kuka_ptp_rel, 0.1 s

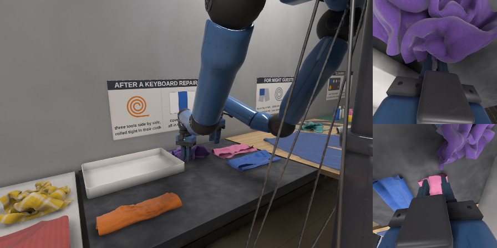R joints -14 18 97 -2 -107 -76, 549 -103 98, 14 0 -99, 99 0 14, 32. L joints -19 33 59 -1 -91 -38, 598 40 14, 1 1 -100, -84 -54 -1, 17. Torso joints 687. Base. Camera -239 523 388, 85 -50 -20, -51 -86 -4

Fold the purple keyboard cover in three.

L: PTP_REL {A1 0.10, A2 0.04, A3 -0.05, A4 0.02, A5 0.10, A6 -0.13}
L: GRIP(10.8)
